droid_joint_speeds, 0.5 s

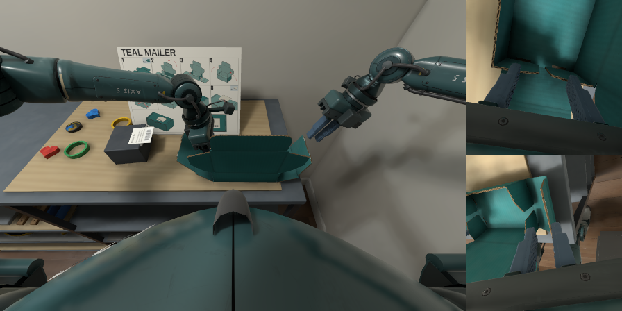R joints 101 61 -107 101 -67 67 35, 456 -235 153, -1 40 -92, -2 -92 -40, 20. L joints 96 29 -111 97 -79 61 -26, 450 63 88, -4 -21 -98, -100 0 4, 60. Torso joints 459. Base. Head 0 52. Camera 103 -1 510, 62 0 -79, 0 -100 0

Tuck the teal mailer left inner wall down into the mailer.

[-0.35, 0.02, 0.00, -0.14, 0.12, -0.32, -0.35, 0.82, -0.01, 0.00, 0.01, -0.01, 0.01, 0.00, -0.01, 0.45, 0.000, 0.000, 0.000, 0.000, 0.00, 0.00]
